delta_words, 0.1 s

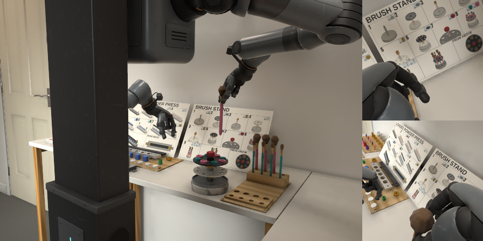R 160 112 1136, -41 91 -10, -4 9 100, 0, tips 16 35 123, 24 58 125, 6 45 63, -14 43 56. L -52 274 1247, 20 97 -16, -54 -2 -84, 20, tips 17 -21 123, 26 -71 124, 6 -44 75, -13 -40 67. Base. Camera 1250, 0 17 99, 100 -1 0

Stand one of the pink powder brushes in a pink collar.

R left 39 down 34 near 2 ccw 2t502508498i499491497m500500500r500500500 L right 0 tipaway 0t500501500i500501500m500500499r500500500 B500500500
